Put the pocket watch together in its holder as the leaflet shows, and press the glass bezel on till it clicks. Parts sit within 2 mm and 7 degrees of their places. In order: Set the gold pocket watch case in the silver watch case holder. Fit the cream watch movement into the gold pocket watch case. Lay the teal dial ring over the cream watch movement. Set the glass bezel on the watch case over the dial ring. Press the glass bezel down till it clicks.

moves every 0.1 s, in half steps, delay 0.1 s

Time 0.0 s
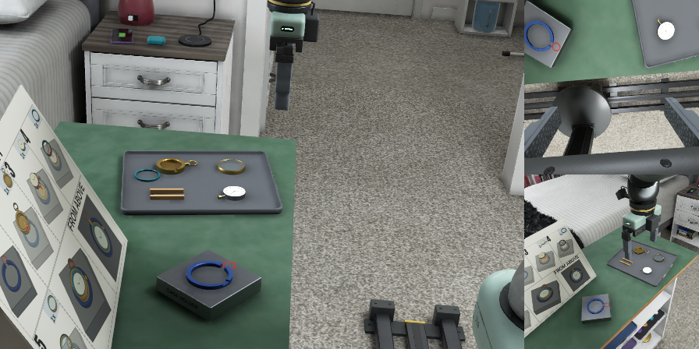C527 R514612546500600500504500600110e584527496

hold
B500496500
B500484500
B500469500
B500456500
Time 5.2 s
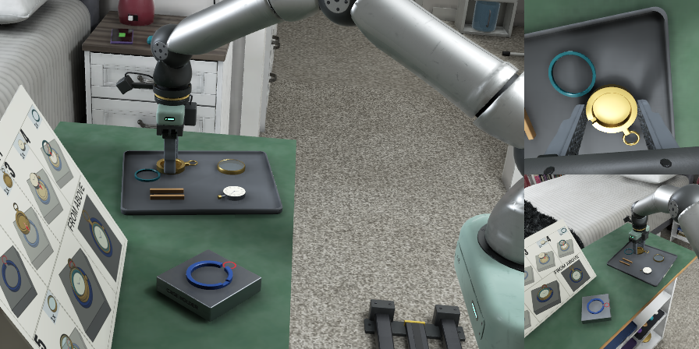C527 R466673605500600500497500600054e537576564

R505442478500494500500
R513432452500490500500
R521452416500488500500
R528482389500486500500
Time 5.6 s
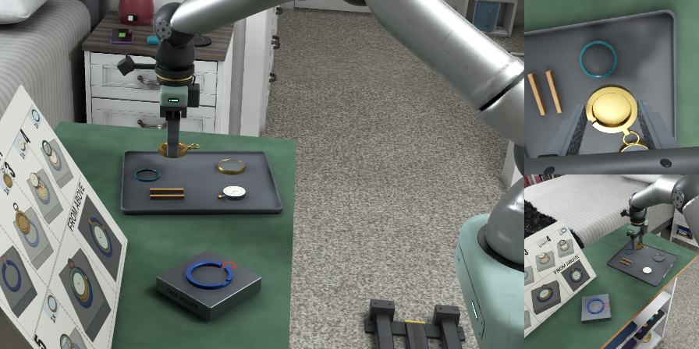C527 R468661597500600500492500600054e541567560

R531494375499486498500
R532494377499488498500
R532494377500488500500
R531494375500486500500
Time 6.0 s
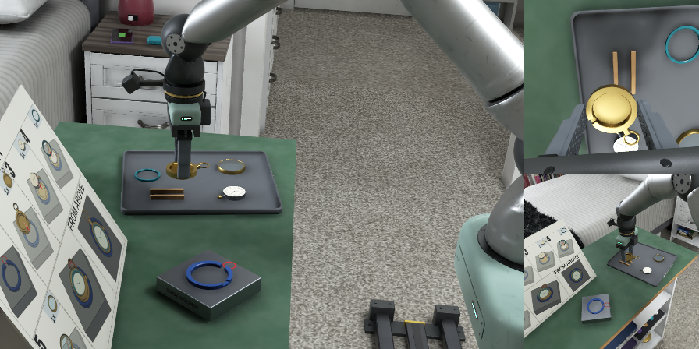C527 R475660570500600500482500598054e546553547

R531494375499486498500
R532496377499488498500
R532494377500488500500
R532494377500488500500
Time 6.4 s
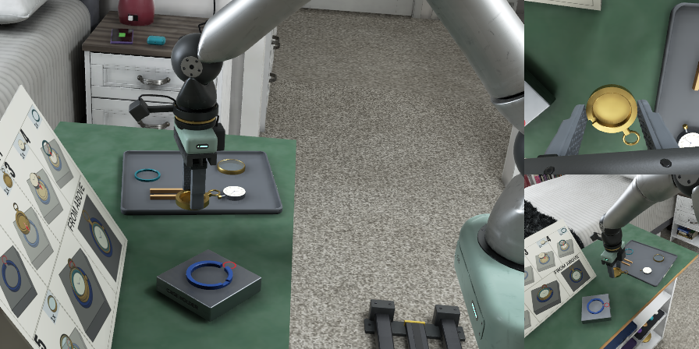C527 R482659542500600500472500596054e552544534

R532494377499488498500
R531496382499488498500
R525498400500488500500
R520504419500490500500
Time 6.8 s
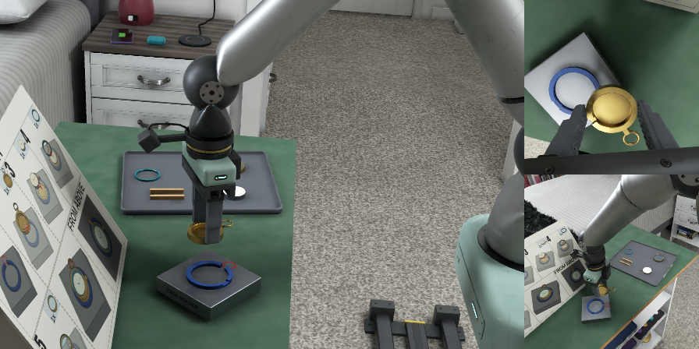C527 R489658515500600500463500593054e556540523

R513514452
R505520481
R500514496
hold
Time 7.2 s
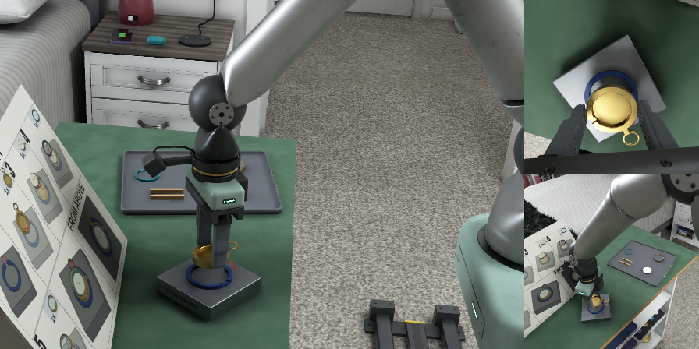C527 R491661506500600500460500592054e556540518

hold
hold
R500512500
R498524501
R498524501
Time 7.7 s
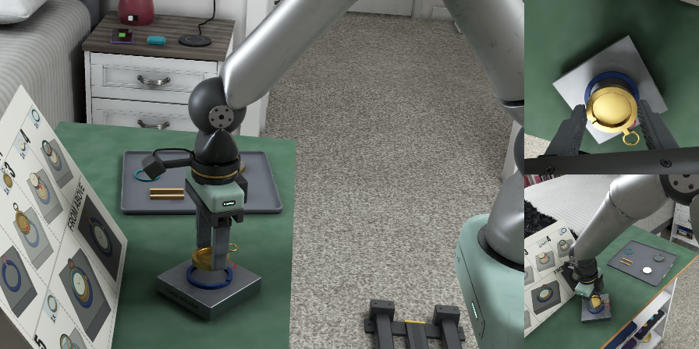C527 R491662506500600500460500592054e555541518

R500518500
R500514500
R500512500
hold
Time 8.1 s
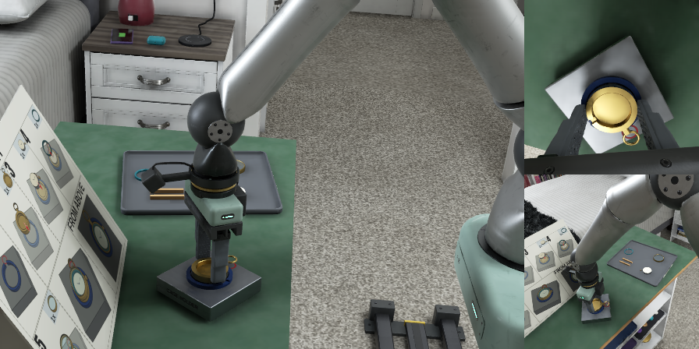C527 R491667506500600500460500592054e552543518

hold
R500500500
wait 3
R500500500500500500512
hold
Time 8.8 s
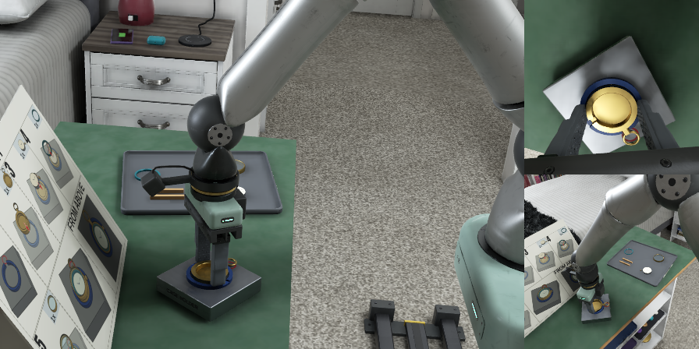C527 R491668506500600500460500592054e552543518

hold
hold
R500490500
R500474500
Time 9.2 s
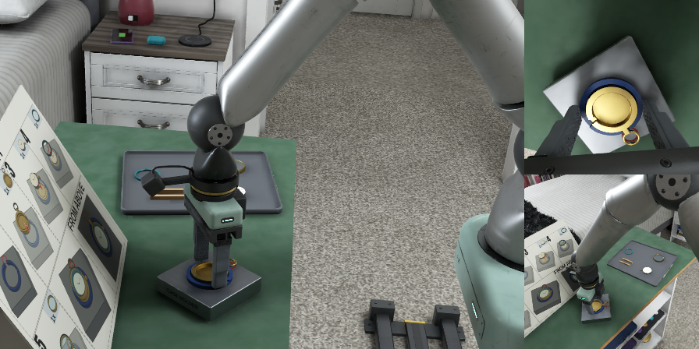C527 R491667506500600500460500592066e552543518

R502462518500504500486
R504456552500510500500
R508466585500514500500
R509488610500514500500
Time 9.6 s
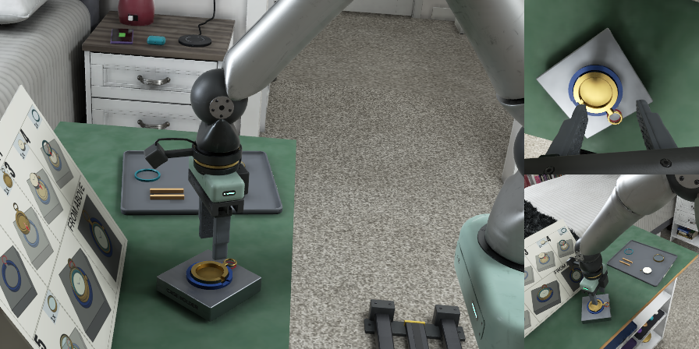C527 R491659514500600500465500594052e557540520

R510502626500514500500
R510506630500514500500
R512506629500514500500
R510506630500514500500
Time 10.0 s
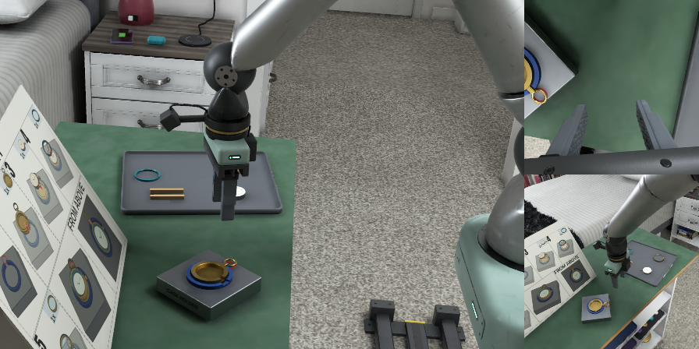C527 R494659542500600500475500597052e559538531

R510506630500514500500
R510506626500514500500
R510512614502512499500
R509518594502510499500
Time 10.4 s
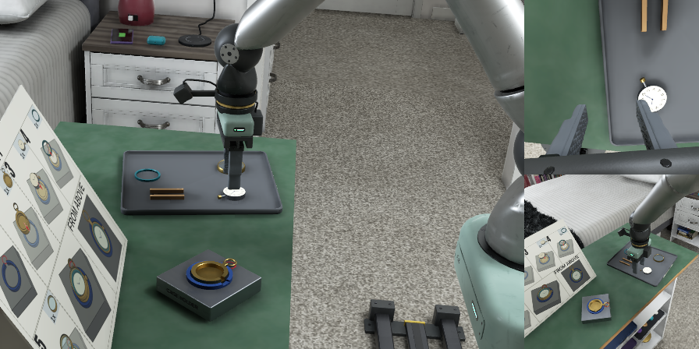C527 R496661570500600500486500599052e559541543

R505524561500508500500
R502526527
R500520507
R500510500
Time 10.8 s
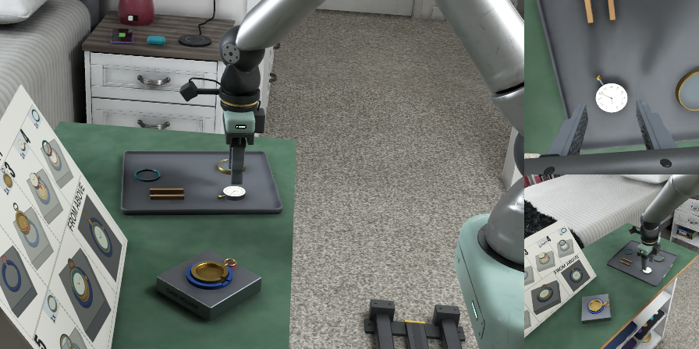C527 R497666581500600499490501600052e556546550

hold
hold
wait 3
R499500498
hold
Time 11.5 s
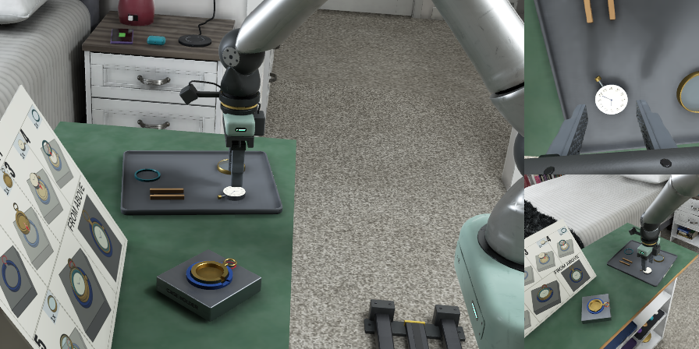C527 R497666581500600500490500599052e556546550

hold
hold
R500516500
R500532500
R501534502
